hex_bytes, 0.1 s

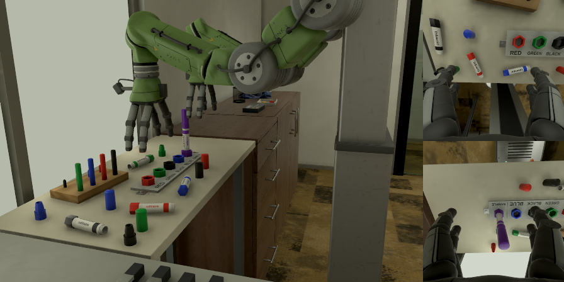R -36 233 1293, 0 100 0, -33 0 -94, 126, tips 18 -74 147, 18 74 147, -18 74 147, -18 -74 147. L -155 234 929, 0 100 0, 33 0 94, 126, tips 18 74 147, 18 -74 147, -18 -74 147, -18 74 147. Base. Camera 398, -1 25 97, 100 2 0

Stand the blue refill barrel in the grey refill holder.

8038028158008008000008008008008008008008008008008008008007FE7FF81A800800800000800800800800800800800800800800800800800800800
